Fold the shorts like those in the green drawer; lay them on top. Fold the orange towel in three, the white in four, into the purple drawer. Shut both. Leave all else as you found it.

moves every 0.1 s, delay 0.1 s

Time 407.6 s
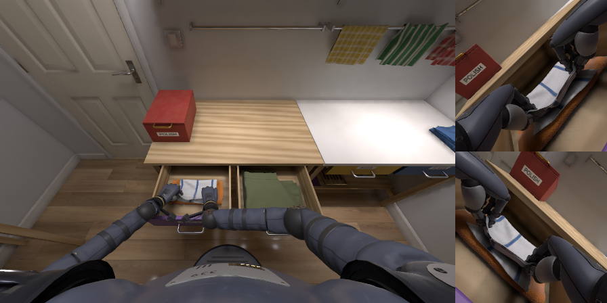C552 R473694325495596527483472595000t514542624i522552626m503552626r487547622l473549610e553623278 L436694329511596526464528411000t515459625i522448626m503449626r488453622l473451609e388614235 E500552

R500499501 L500500501
Rt505528486i498482492m501491495r500502500l500501500 L500499501t504469485i497519492m502508496r500499500l500498500
R500499502t503509496i499496497m501501498r500508500l499505500 L500499502t502489495i498505497m501499498r500493500l499494500
Rt502499500i500504500m501502499l500507500 L500499502t500499499i499500499m501498500
R500499502t503488501i501509499m501510500r500513500l500513500 Lt500509499i499495498m501489499r500489500l499489500
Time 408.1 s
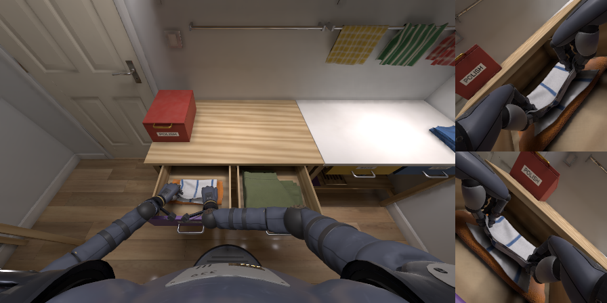C552 R473693326495596527483472595000t513543623i520553626m503554625r487551622l473552610e553622278 L436693330511596526464528411000t515461625i521448626m503447625r488450622l473448609e388614236 E500552

Rt503491501i500505499m501504500r500505500l499507500 L500499501t501502499i500493499m501496500r500496500l500495500
R500498501t501486501i500511499m501511500r500509500l499511500 Lt501510499i500484497m500490500r500492500l500493500
Rt500496500i500504500m500503500r500504500l500504500 L501498500t500503500i500492500m500498500r500496500
R501498500t499493500i500507500m500507500r500509500l500508500 L501498500t500509500i500491500m500492500r500491500l500492500
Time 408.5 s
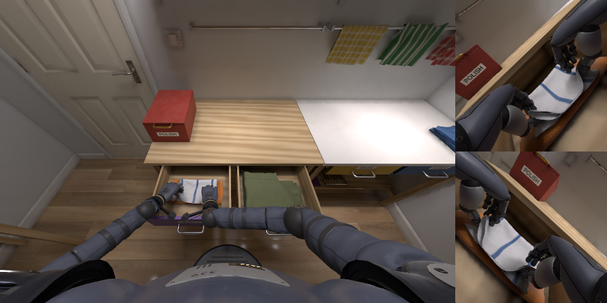C552 R473693326495596527483472595017t516531625i521563625m504562625r487561622l472564610e553622278 L436693331510596526464528411014t515467624i521438624m504439625r488441622l472440609e388614236 E500552

R500498500t500497500i500503500m500503500r500505500l501504500 L500498500t500505500i500497501m500495500r500493500l500492500
R500498500t500494500i500506500m500506500r500507500l500507500 Lt500507500i500494500m500492500r500491500l500491500
R500498500t500496500 L500498500l500494500
R500497499 L500496499i500497500m500497500
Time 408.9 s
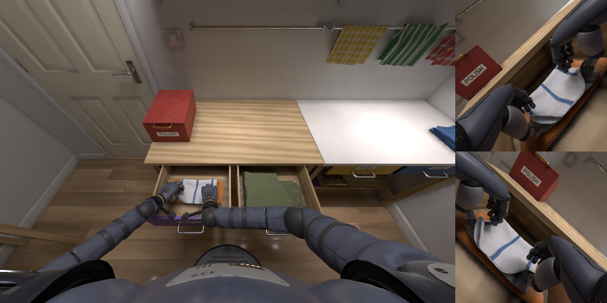C552 R473692326495596527483472595028t515526624i521568625m504568625r487569622l473571610e554622278 L436692331510596526464528411028t515474624i521432625m504431625r488431622l472430609e388614236 E500552

R500495499 L500495498
R501494498 L500494498l500499500
R501493498 L500494498
R500493498 L501493498
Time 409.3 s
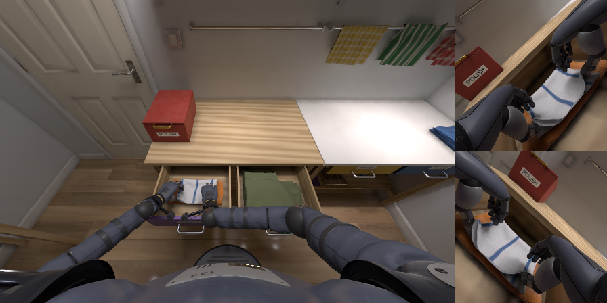C552 R473690326495596527483472595031t515524624i521570625m504570625r487571622l472573610e555622279 L436690330510596526464528411032t515476624i521430625m504430625r488429622l472428609e387613235 E500552

R499493498 L500493498
R500492498 L500492498
R501491498e503498505 L500491497
R500490498501500500500 L500490497
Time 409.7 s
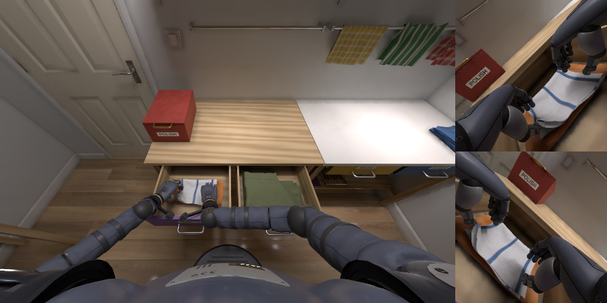C552 R473687325495596527483472595031t515524624i521570625m504570625r487571622l472573610e556622279 L436687329510596526464528411032t515476624i521430625m504430625r488429622l472427609e385611234 E500552

R500490498 L500490498501500500500e495495497
R500490497 L500490498e496495497
R501491498501500500500 L500491497501499499500e496496496
R500494499 L501494498e498498497
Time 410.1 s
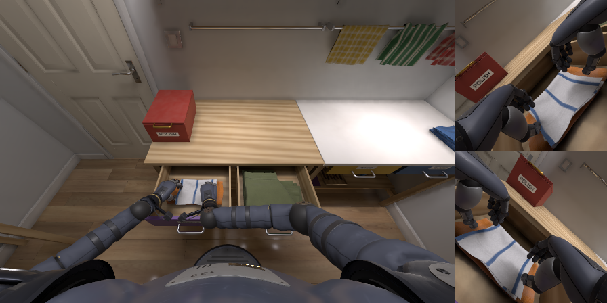C552 R473682324495596528483471594031t515524624i521570625m504570625r487571622l472573610e557621280 L436683328511596527464529411032t515476624i521430625m504430625r488429622l472427609e383609233 E500552

Le499499499
L500499500
hold
hold
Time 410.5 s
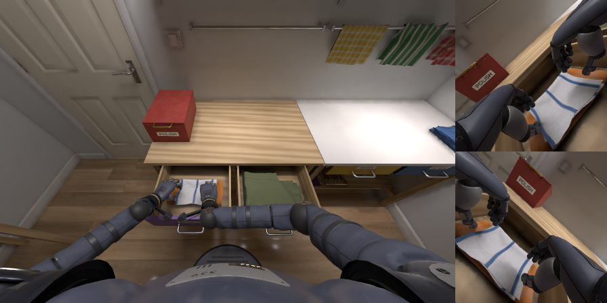C552 R473681324495596529483471594031t515524624i521570625m504570625r487571622l472573610e558621280 L436681328511596527465529411032t515476624i521430625m504430625r488429622l472427609e382609232 E500552

hold
R505487495504500501500i500499500r500499500l500499500 L501487495504499499500t500499500i500499500r500501500l500501500
R511473491507501502500t500502500i500501500r500498500 L501473490507498498500t501494499i500501500m500501500r500502500l500502500
R516469487509503502500t500506499i500498500m500499500 L502469486509498497500t500499500i500499500m500501500
R518473486510503501500t500503500i500497500m500497500r500498500l500498500e517500497 L504472486510498497500t501493499i500503500m500502500r500503500l500503500
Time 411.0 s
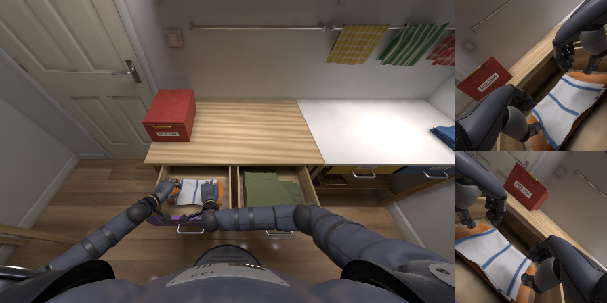C552 R475676322494594534484466593031t515524624i521570625m504570625r487570622l472572610e561621279 L436676325512594532467534412031t515475624i521429625m504430625r488430622l472428609e383608226 E500552

R523480485510502501500t500504499i500498500m500499500e521499496 L505480485510497497500t500500501i500501501m500503500r500502500l500502500
R528485486510502501500t501509498i500495499m500497499r500497500l500497500e525500493 L505485484510496497500t500499500i500503500m500504500r500503500l500503500
R533489483511503501500t500501500i500499500m500499500r500498500e527501489 L506489483510496497500i500499500m499500500
R536492481511503501500t500505499i500497500m500498500r500497500l500497500e528500488 L506492481510496497500t500493498i500504499m500502499r500503500l500503500
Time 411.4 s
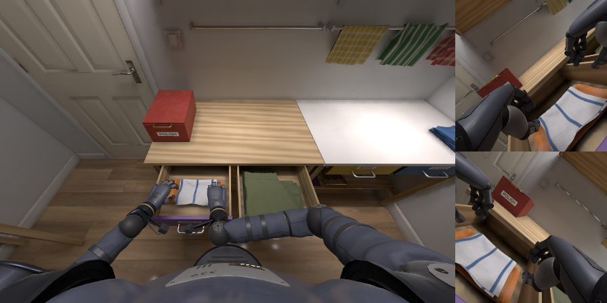C552 R484666317494588547488452587023t515530623i521567625m504568625r487568622l472570610e570621277 L438666320515588546472548417025t515472624i521431625m504433625r488433622l472431609e391610210 E500552

R537493481511502501500t499497502i500499501m500498501e529498487 L507493481511496497500t500499500i500503500m500502500
R536494482511502501500t500503500i500498500m500499500r500497500l500497500e528497486 L506494481511495498500t500498501m500504501r500502500l500503500
R536494482511503501500t501512497i500493498m500496499e526496486 L507494482510495498500i500503501m500503501
R536494482510503501500t500501500i500499500m500499500r500497500l500497500e525496486 L507494482510496497500t500498500i500501500m500501500r500502500l500502500
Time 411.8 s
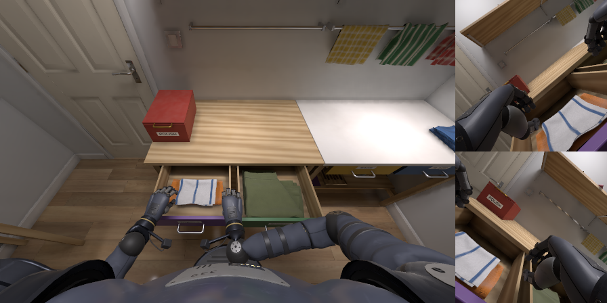C552 R499662309494579561492439578019t515531624i521565625m504565625r487565622l472567610e582620272 L440662313515579560480562424020t515470624i521435625m504435625r488436622l472434610e409613193 E500552

R536495482511502501500t500504499i500497500m500498500e525495486 L507495482511496497500t501486496i500508498m500504498r500502500
R536497482511502501500t499495502i500501501m500498500r500497500l500497500 L507497481511495498500t500499500i500502500m500501500r500503500l500502500
R536500482511502501500t500501500i500499500m500499500e524496476 L509499481510495498500t500494498i500504499m500503499l500502500
R537503483510503501500t501509497i500495498m500497499r500498500l500497500e524497469 L510503481510496498500t499504502i500499501m500502501r500503500l500503500
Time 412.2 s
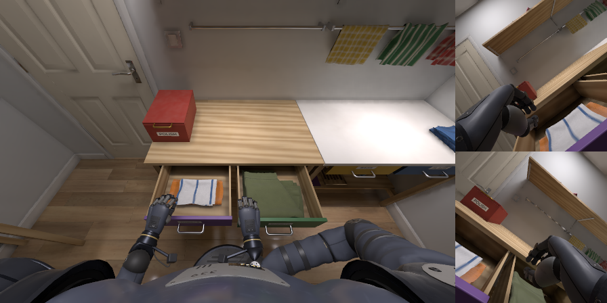C552 R515660302495568573495427568011t515537623i521561625m504563625r487561622l472564610e593618265 L443660305513568572487573433007t516462622i521440624m504439624r488438622l472436609e429613183 E500552

R537506482510502500500t500499500i500501500m500501500e522497469 L510506482510496499500t500499500i500501500m500501500
R537507482511502500500t500505498i500497499m500498499r500498500l500497500e520496469 L510508481510496499500t501492498i500505499m500502500r500503500l500503500e528498497
R537508483511502500500t499495503i500501502m500498501e517496467 L511507481510495499500t500501500i500502500m500501500e519498499
R537508483510502500500t499498502i500498501m500497501r500497500l500497500e515495467 L511507482510495499500t500494498i500503499m500503499r500503500l500503500e513499500
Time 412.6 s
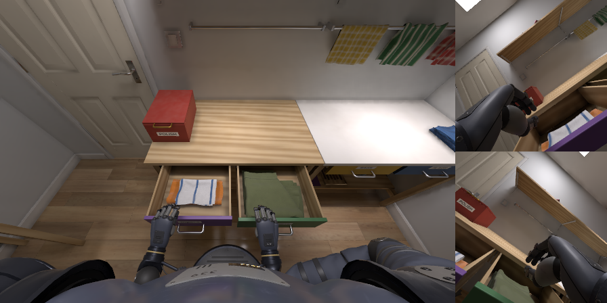C552 R531661294497556583498417556007t516539622i521560624m504562624r487559622l472561610e602617252 L447661297510556582492583444007t516462623i521441625m504440625r488441622l472439609e445611180 E500552

R536508482510502500500t500498502i500498501m500497501e512495468 L511508482510495499500t499504502i500500501m500502500e510501502
R537508482510502501500t500503500i500495500m500495500r500495500l500495500e509496469 L511508482511496499500t500500501m500501500r500503500l500503500e506503504
R537508483510502501500t500505500i500495500m500495500r500495500l500494500e506496471 L511508482511496499500t501491497i500505498m500503499e503504505
R534508485510502500500i500494500m500495500r500495500e503498474 L510508483509496499500t500498501i500504500m500504500r500505500l500505500e500505506
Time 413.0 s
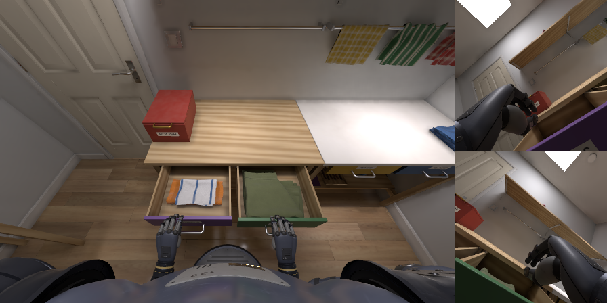C552 R547664287499543590500410543005t515538624i521557626m504558625r487556622l472557610e608614239 L452664289504542590497591458004t515461623i521443625m504443625r488444622l472442610e450611180 E500552

R521505490t500504500i500495500m500495500e500499484 L506505489505497499500m500504501e499503503
R507502496502501500500t501508497i500494498m500497499 L502502496502499500500t499502502m500503501e499502501
Rt502519492i499488495m500494497 Lt500498500i500504500m500504500e500501501
R499500501t503523490i498487494m500494497 L499500501t501490496i500505498m500503498
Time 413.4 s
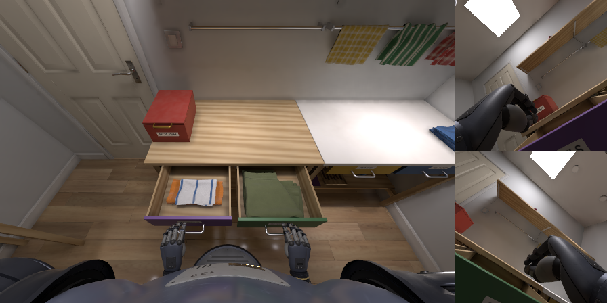C552 R556665283501534594500406534000t515542624i521552626m504552625r487551622l472553610e609614232 L454666285501534594500594466000t515459624i521446625m504447625r488449622l472447610e450613182 E500552

Rt502513496i499491497m500497499 Lt503477490i499512495m501506497
R500504500t501502500i500496499m501500500e500504500 L500504500t503474488i499514494m501506497e500504500
R500511500t501500500i501496499e500512500 L500511500t502484494i499510497m500503499e500512500
R500519500m500499500e500519500 L500519501t501495498i499505498m500501500e500519500
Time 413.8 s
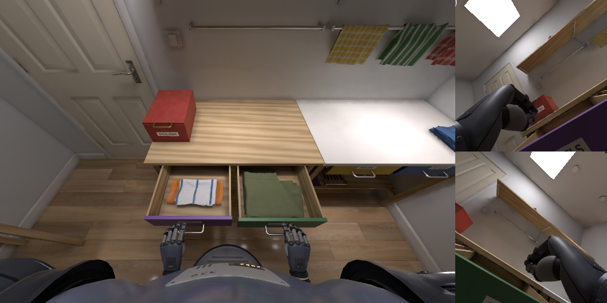C552 R556666283501534594500406534000t514545624i521553626m504551625r487551622l473552610e609614232 L454666285501534594500594466000t515454622i522447625m504449624r488449622l473447610e450613182 E500552

R500525500e498523500 L500525501t500502500i499502499m500499500e499524502
R500526500e497524500 L500526500m500500501e499524503
R500524500e498523500 L500524500m500501500e500522502
R500521500e500521500 L500521499m500501500e500521500
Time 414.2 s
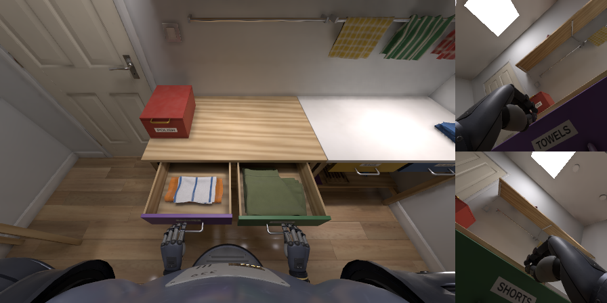C552 R556667282501534594500406534000t514543624i522552626m504551625r487551622l473552610e608614231 L454667285501534594500594466000t515456623i522447625m504449625r488449622l473447610e450614183 E500552

R500520500e500521500 L500520500e500520499
R500520500e500521500 L500520500e500520500
R500519500e500520500 L500520500e500520500
R500518500i500497499e501519500 L500518500e500519498
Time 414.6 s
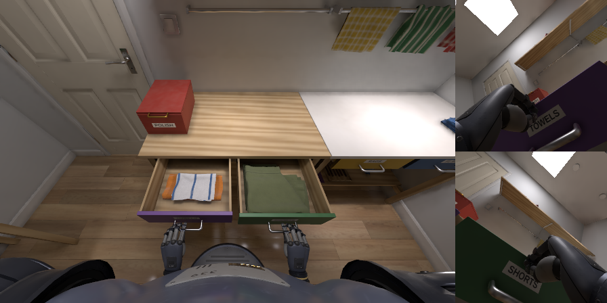C552 R556667283501534594500406534000t514543624i522552626m504551625r487551622l473552610e608615231 L454667285501534594500594466000t515457623i522447625m504449625r488449622l473447610e450614183 E500552

R500513500e504516500 L500513500e501516496
hold
hold
hold
